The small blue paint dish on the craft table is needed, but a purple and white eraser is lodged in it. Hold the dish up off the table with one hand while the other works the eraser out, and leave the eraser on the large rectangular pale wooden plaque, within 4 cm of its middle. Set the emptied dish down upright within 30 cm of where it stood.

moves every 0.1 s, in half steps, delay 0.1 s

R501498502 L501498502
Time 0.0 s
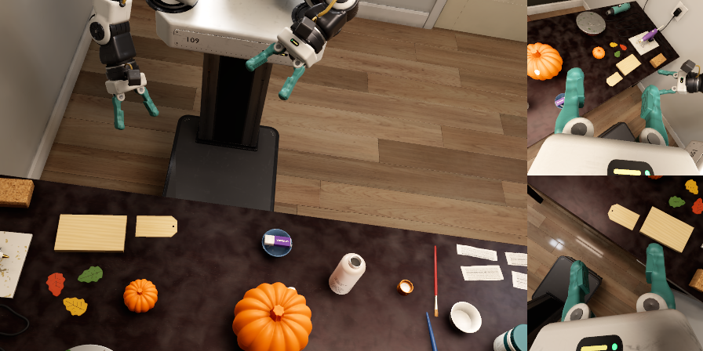C556 R466731428531577444427482435072e465621489 L527677415438552441430498572072e516637510

R506498498500498500500 L512502496499502498500
R514498492502496499500 L529508486498508494500
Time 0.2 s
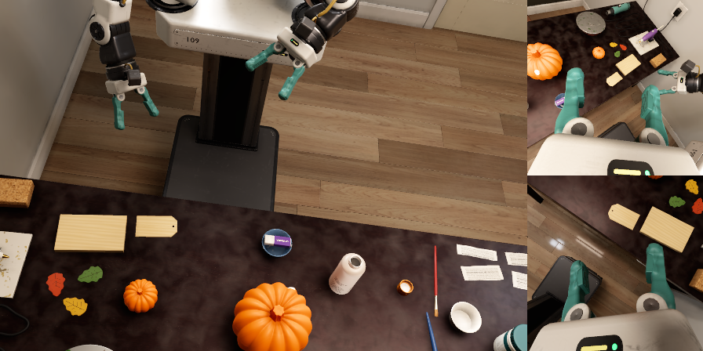C556 R466731428531577444427482434072e465621489 L527677415438552442430498572072e516637510

R524498482503492498500 L548530474497514490500
R535498474504488499500 L562554466496518485500
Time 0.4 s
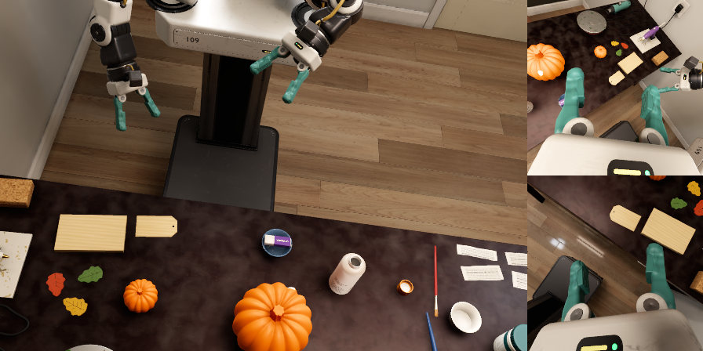C556 R467731427532577445428483433072e466621488 L530678413438553443433500574072e518636507

R542498469504484499500 L569578466494522482500
R545498467505482496500 L566590471494524479500
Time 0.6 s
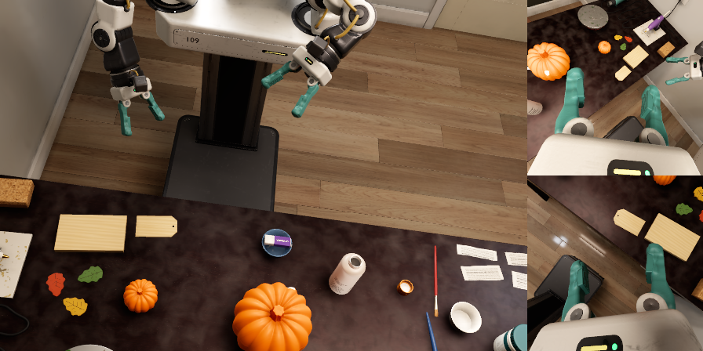C556 R470731424535578448431484430072e466621487 L536684409437556447438505578072e521632498

R545498467505482496500 L562602476493526478500
R545500467505482496500 L557608480493526478460
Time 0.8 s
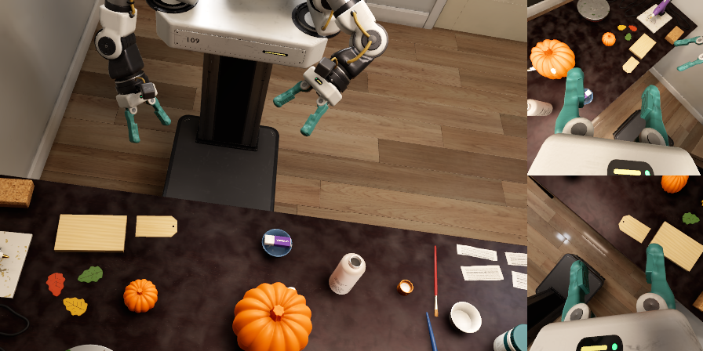C556 R475731421539579452435486425072e466622485 L542694406436559451446510583072e526631488

R545502467505484496500 L551612482493524478460
R545502467505482496462 L548616484495524476460e505568399
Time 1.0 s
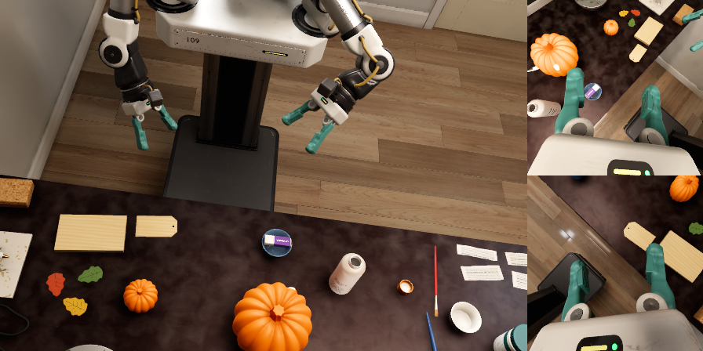C556 R479731417542579456439488421072e467623482 L548704404436563455454516588072e530633477

R545504467505482496500 L544616485495524476500e502578409
R543504468505482496500 L539618486495526476460e507584415
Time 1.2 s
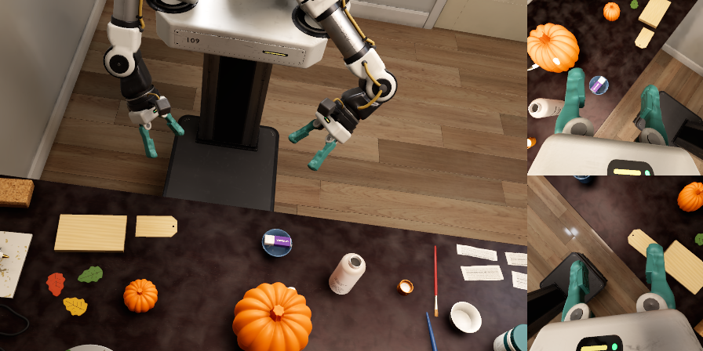C556 R484732414546579460444490418072e467625479 L552716402438567459463521591062e531639467

R543506468505484496500 L535620487493526478462e508584427
R543506468506484498500 L530620487493524478500e509586438
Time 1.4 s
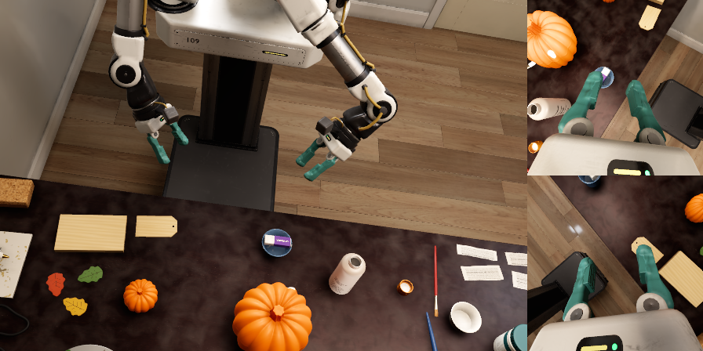C556 R488733410549580464449493414038e468627475 L555727400439570464473525593025e531647459

R543508468506484498500 L525622487493524478500e509588448
R543508468505482496500 L516620485493524478500e506592458
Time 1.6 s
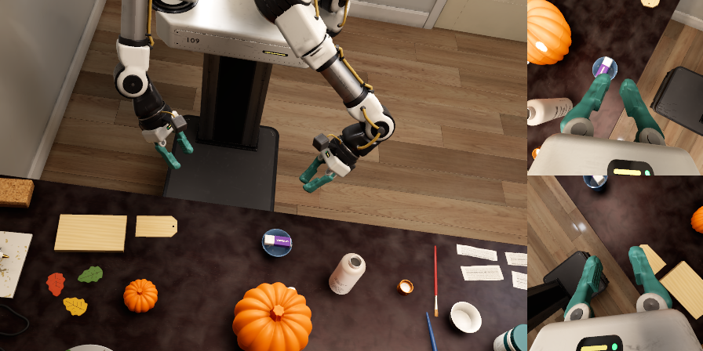C556 R492734407551580469454495411034e469629472 L558739399441574467483529594013e533655452

R540508470505484496500 L509614486493524478500e500588470
R535508474505486496500 L498602487494520479500e486594485
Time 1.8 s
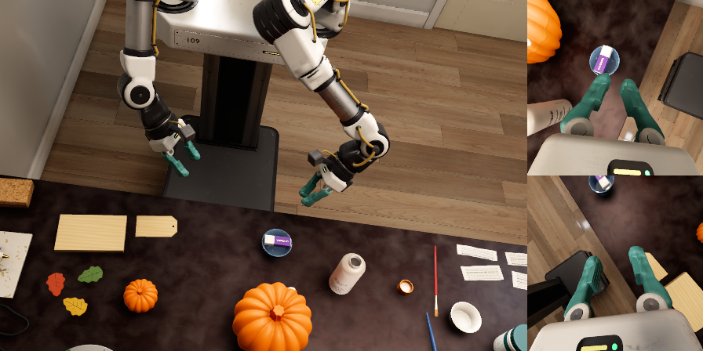C556 R496735404554580474459497409034e470632469 L560751397444577471494531595013e534664448

R527508480503488498500 L490580490495516484500e474588499
R520504487 L487554492496512488500e476568505
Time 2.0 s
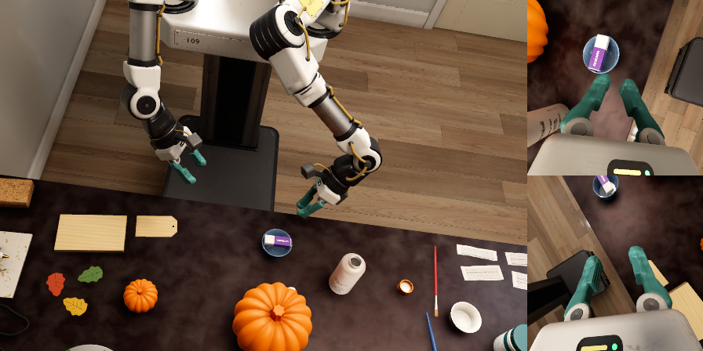C556 R500736401556580478464499407034e472634465 L559761395447580473502533594013e533673446

R510500493500496500500 L489530496497508492500e486538505
Le489520506
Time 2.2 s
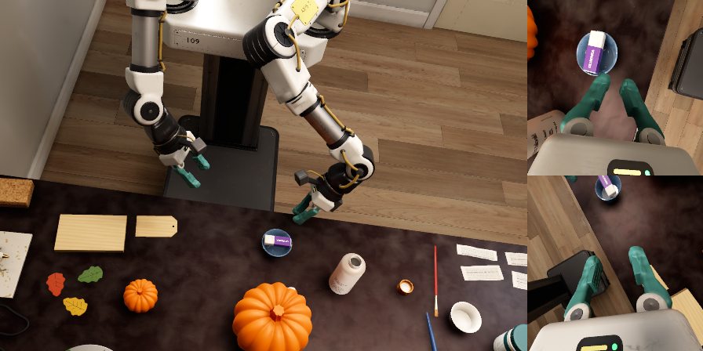C556 R502736399557580479466500406034e472636463 L558766395448582474507534594013e531680446

R501498502
R501498502499500498500
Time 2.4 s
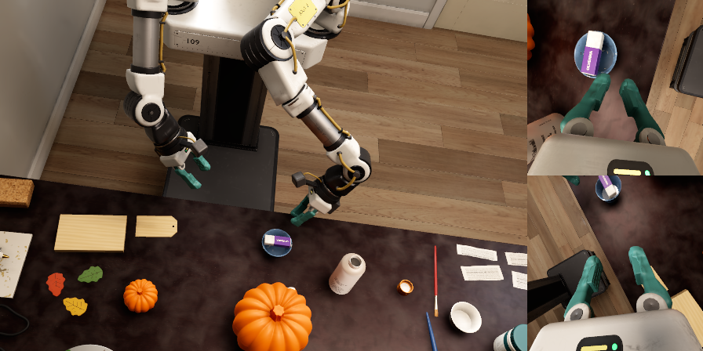C556 R502736399557580480466500406034e473637463 L558767394449582475508534594013e530682446

hold
hold
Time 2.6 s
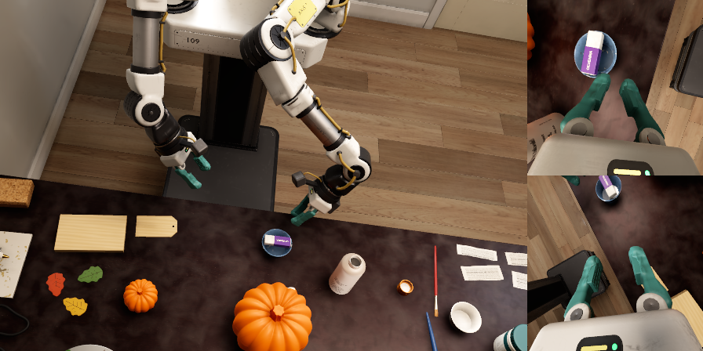C556 R502736399557580479466500406034e473636463 L558767395449582474508534594013e530682447

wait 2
R500496503
R501496504 L500496503
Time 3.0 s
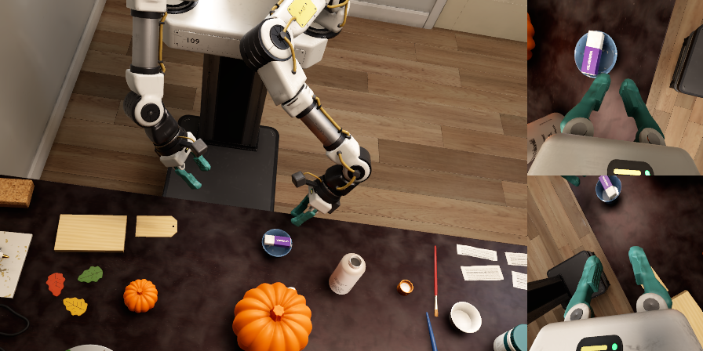C556 R502736399557579479466500406034e472636463 L558767394449582474508534594013e530682447

hold
hold
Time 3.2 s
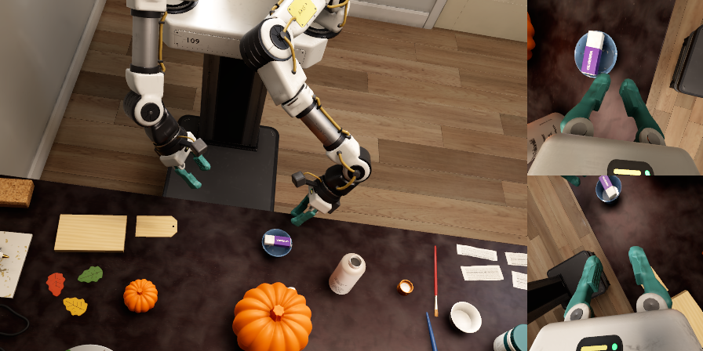C556 R502736399557579479466500406034e472636463 L558767394449582474508534594013e529682447

hold
L488514497
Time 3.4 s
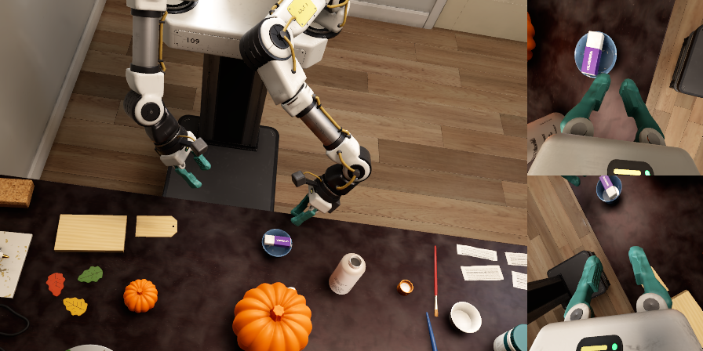C556 R502736400557579479466500406034e472636463 L558766395449582474508534594013e529682447

L474528489
L468538487500498500500
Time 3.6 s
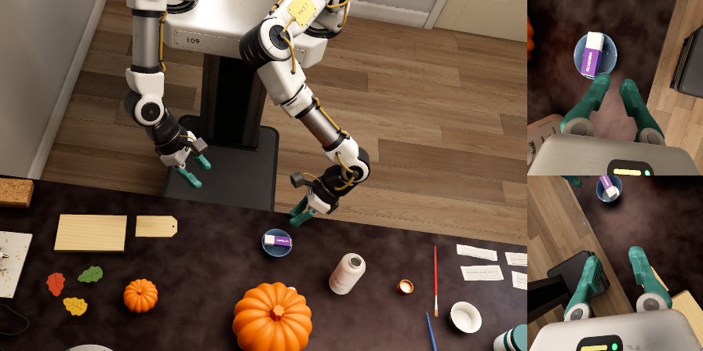C556 R502736400557579479466500406034e473636463 L556768394449582474508534594013e529683447

L469538488
L474534492
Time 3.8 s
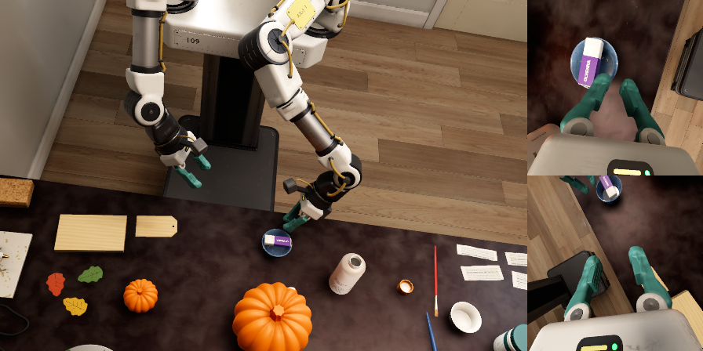C556 R502736399557579479466500406034e473636463 L553772392449582474507534594013e529685447

L480530493
L486522495
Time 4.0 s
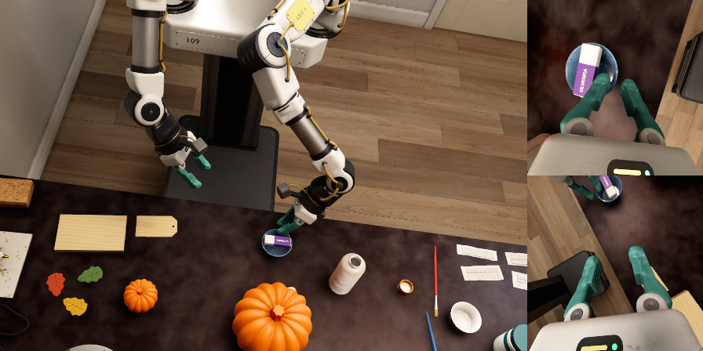C556 R502736399557579479466500406034e473636463 L550776391449582474507534594013e529687447

L489514496
L494508499
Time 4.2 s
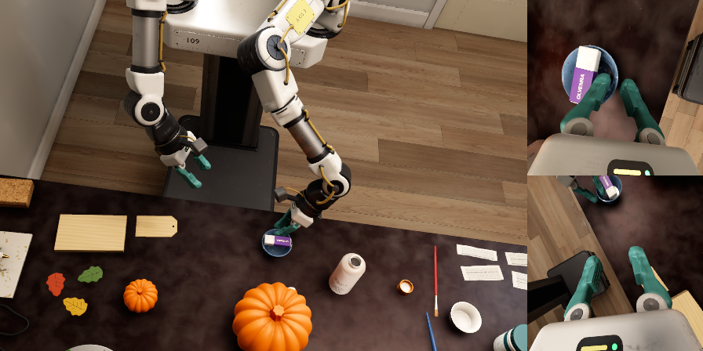C556 R502736400557579479466500406034e473636463 L549778391449582474507534594013e529688447

hold
hold
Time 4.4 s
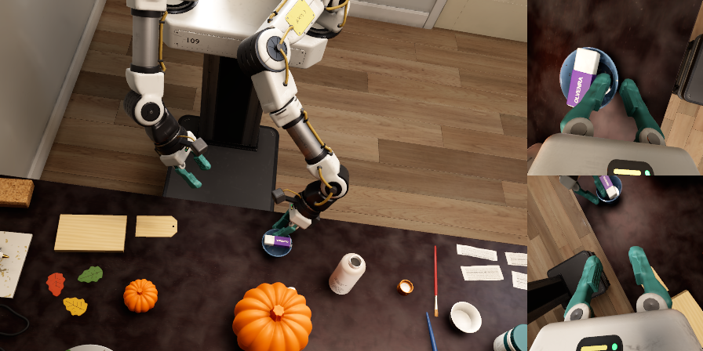C556 R502736400557579479466500406034e473636463 L549779390449582474507534594013e529689447

L500498503500500500487
hold
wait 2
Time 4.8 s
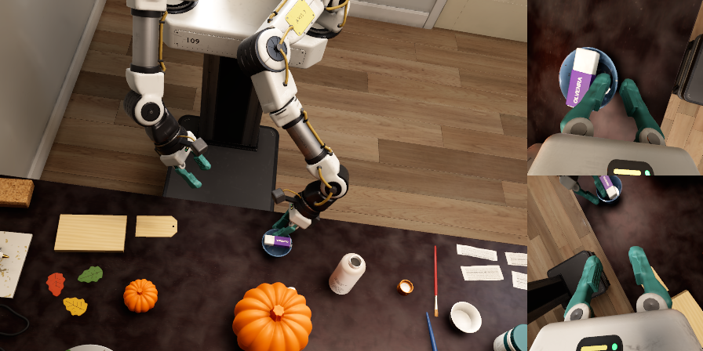C556 R502736400557579479466500406034e472636463 L549779390449582474507534594013e529689447

hold
hold
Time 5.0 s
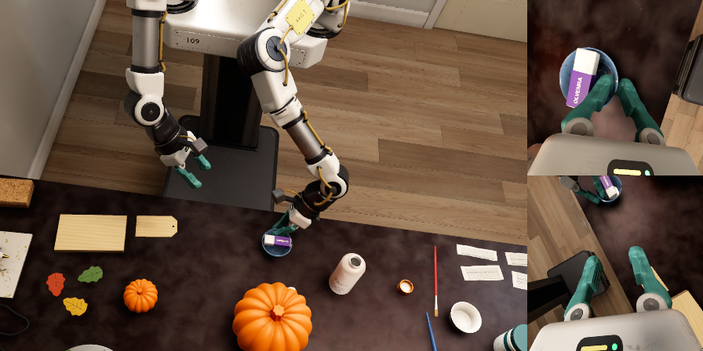C556 R502736400557579479466500406034e472636463 L549779390449582474507534594002e529689447

hold
hold
R504498499 L501490502
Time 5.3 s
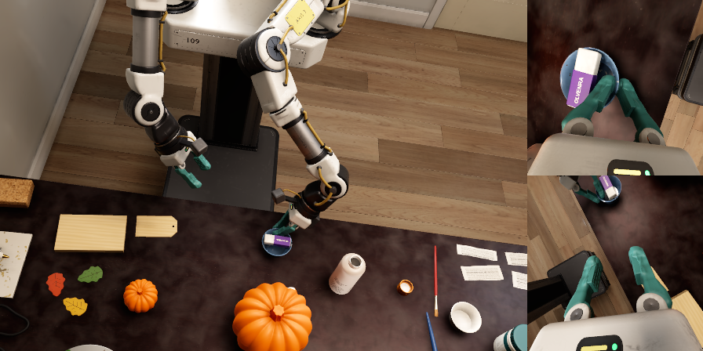C556 R502736399557579479466500406034e472636463 L549779390449582474507534594001e529689447

R510500497 L498480501500502500500
R521502494 L495466504500506500500
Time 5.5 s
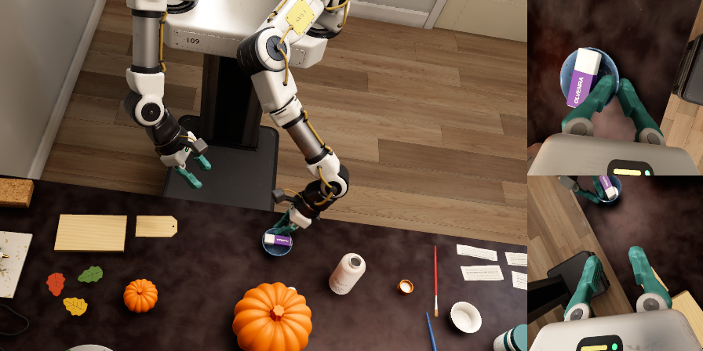C556 R502736399557579479466500406034e473636463 L549778390449582474507534594001e529689447

R530504493 L489456506500510500500
R537508490 L478444511500516500500
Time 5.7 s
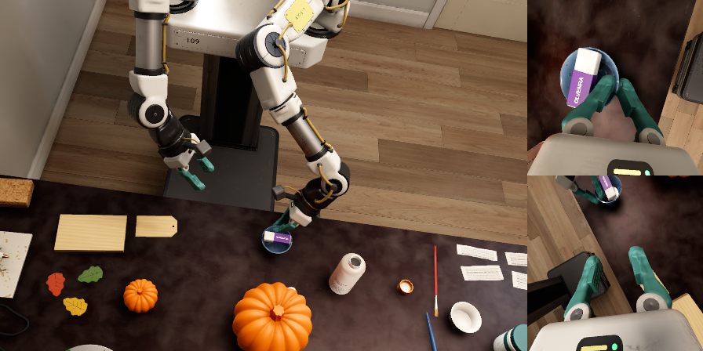C556 R505736398557579479466500406034e473637463 L548775391449582475509534594001e528687448

R542512486500500500500 L466440515500520500500
R545516487 L453444520500522500500
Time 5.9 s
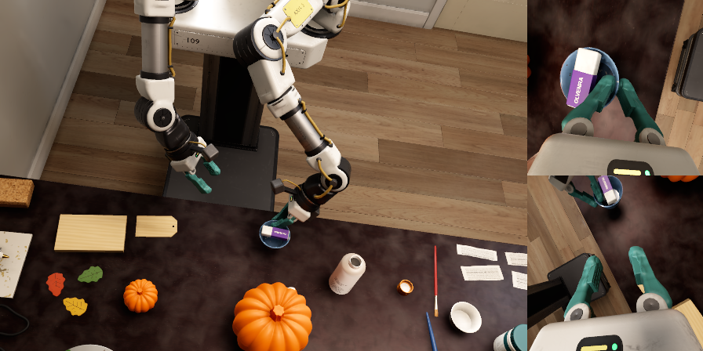C556 R508738397557579480466500406034e475638462 L546769392448582478515534593001e526684449

R542518486 L442454523500522500500
R534520489 L442466523498520501500
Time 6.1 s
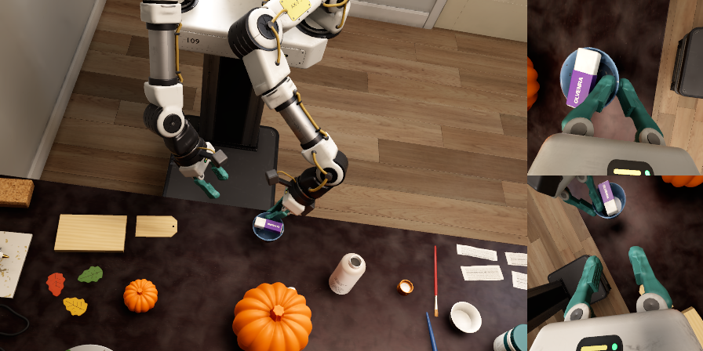C556 R513739395557579480467500406034e476640460 L541764394446582482521534592001e523680451

R527518493 L450478520498516501500
R519516496 L464486515501512502500
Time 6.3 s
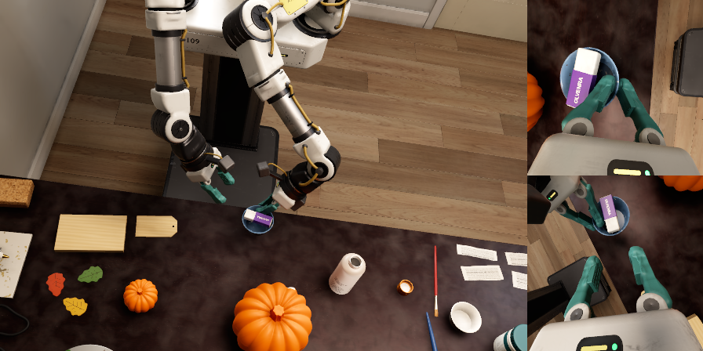C556 R516742394557579480466500406034e478642458 L535761396445582485527535590001e520678454

R513510498 L474492512501508502500
R507506500 L488494507500504500500
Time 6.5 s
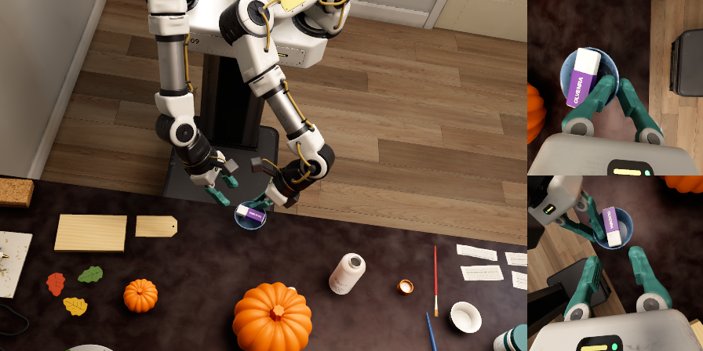C556 R518743394557579480466500406034e479643457 L532760397445582488530534589001e518676456

R504500502500500500500
hold
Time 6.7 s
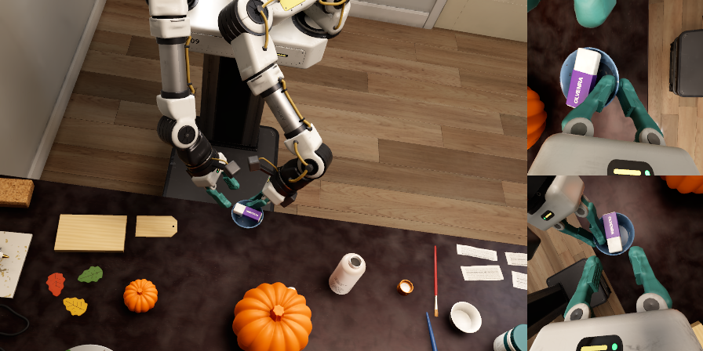C556 R518744393557579480466500406034e479644456 L531760397444582488531534589001e518676456

R500498503
hold
R504504502500502500500
R510514503498504501500
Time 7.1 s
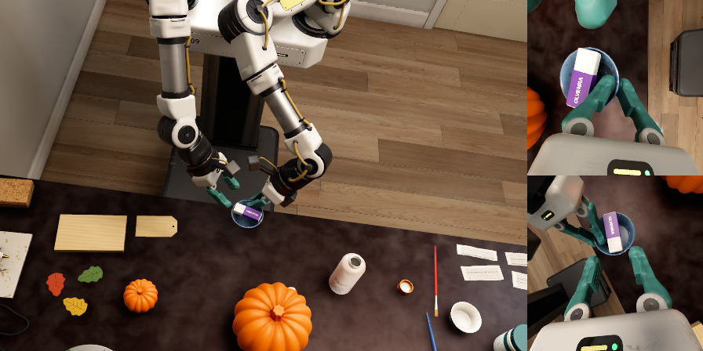C556 R518744394557580480466500406034e479644456 L531760397444582488531534589001e518676457

R515522504498506501500
R515524504498506501500
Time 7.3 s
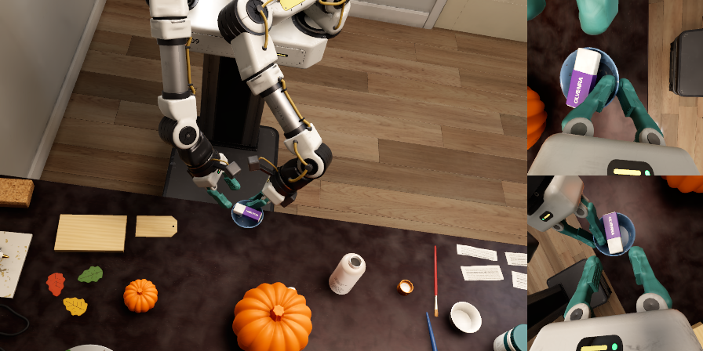C556 R519745394557580479465500406034e479645456 L531760397445582488531534589001e518676457

R517522500
R519524496
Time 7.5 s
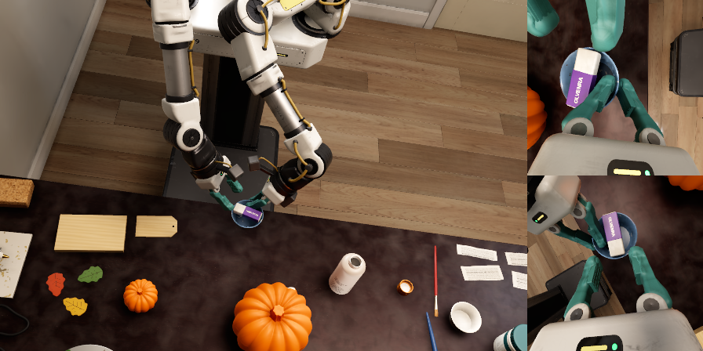C556 R521748394556580478463500407034e479646455 L531760397445582488531534589001e518676457

R518524494
R514520495
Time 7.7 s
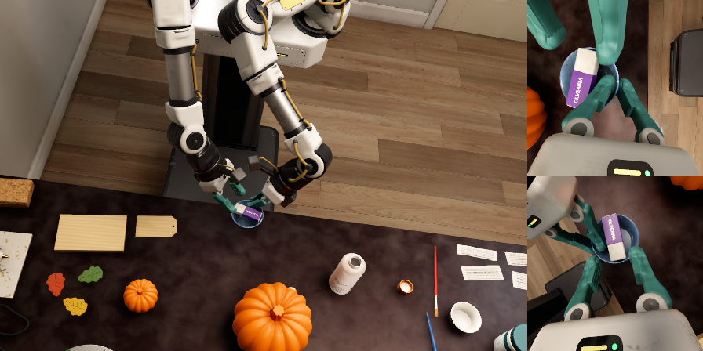C556 R523750393556580477463500407034e480648454 L531760397445582488531534589001e518676457

R510514497
R507508500
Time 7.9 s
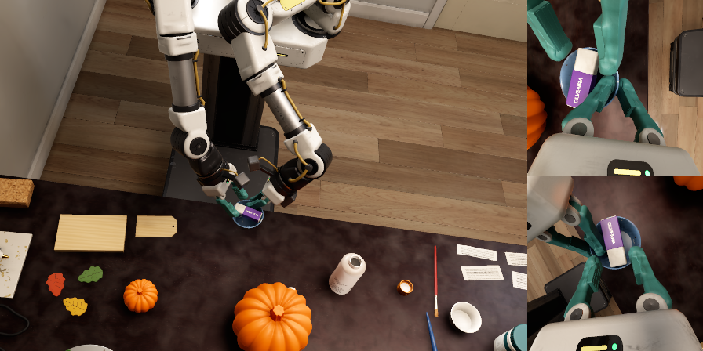C556 R524753392556580477463500407034e481650452 L531760397445582488531534589001e518676457

hold
hold
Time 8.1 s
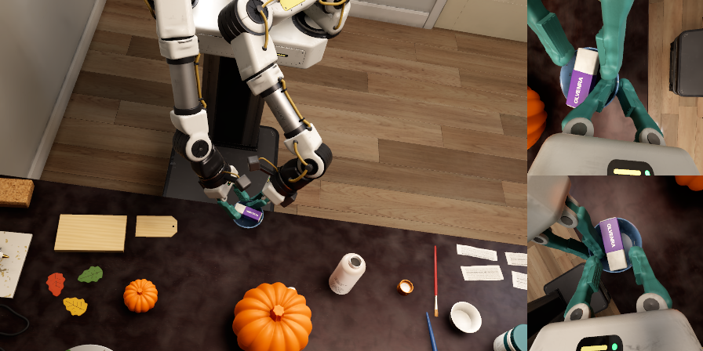C556 R525754392556580477463499407034e481651452 L531760397445582488531534589001e518676457

R501498502
R501498502498500501466
hold
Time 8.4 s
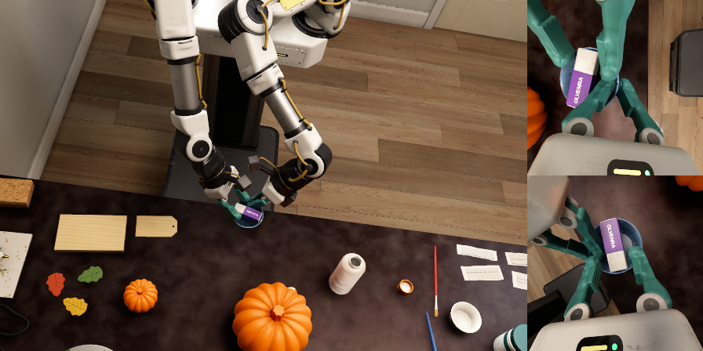C556 R525754392556580477463499407034e481652452 L531760397444582488531534589001e518676457

hold
hold
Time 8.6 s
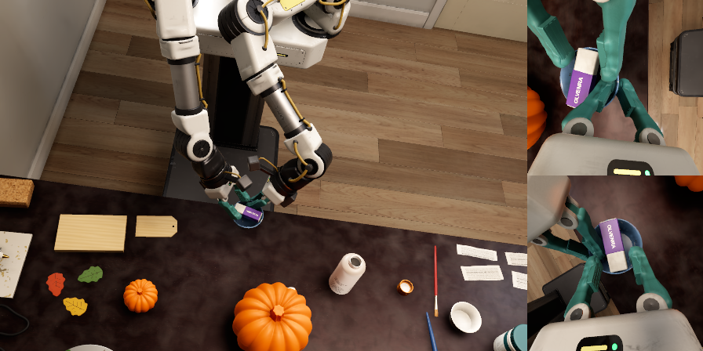C556 R525754392555580477463499407034e481651452 L531760397444582488531534589001e518676457

hold
hold
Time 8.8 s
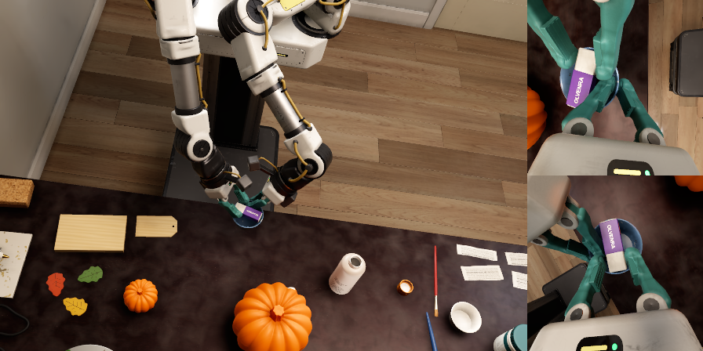C556 R525754392555580477463499407021e481651452 L531760397444582488531534589001e518676457

hold
hold
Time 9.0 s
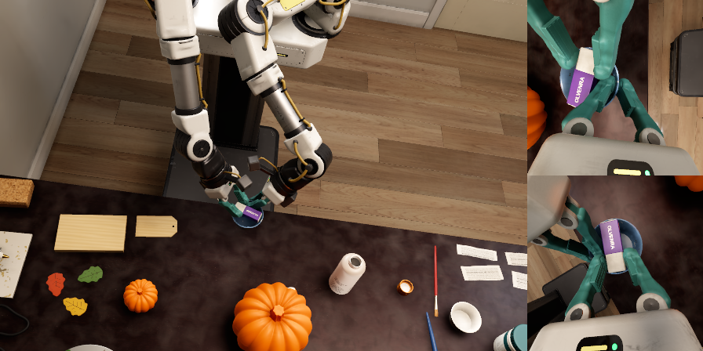C556 R525754392555580477463499407020e481651452 L531760397444582488531534589001e518676457

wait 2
R497494502
R492488503
R482480506
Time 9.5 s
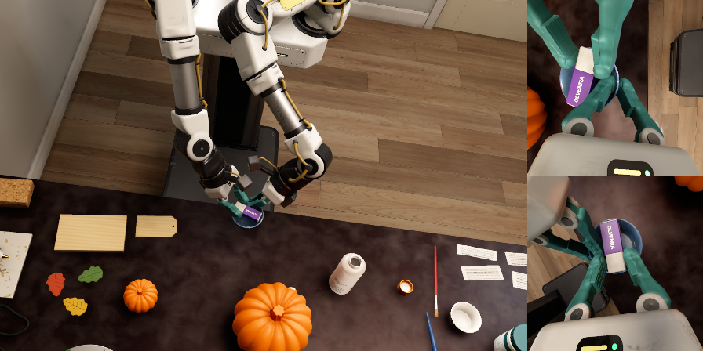C556 R525753392555580477463499407020e481651452 L531760397444582488531534589001e518676457

R470474507499502498500
R454472505499510498500
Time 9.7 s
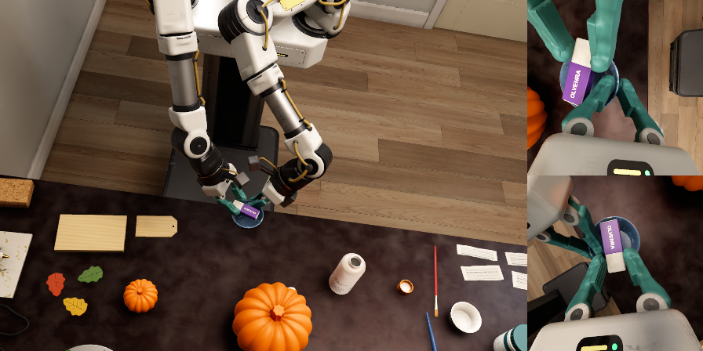C556 R523751392555580476463498407020e481650453 L531760397444582488531534589001e518676457

R438474504502518499500
R421480501502526499500 L503498500
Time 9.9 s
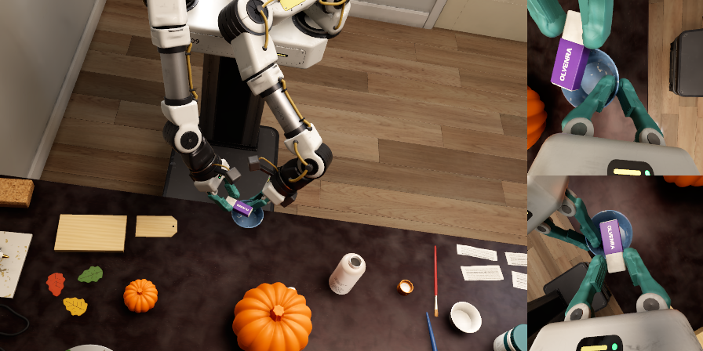C556 R518749393555579474459498409020e478647454 L531760397444582488531534589001e518676456

R408488501500532500500 L509498498
R397496499500536500500 L516498495
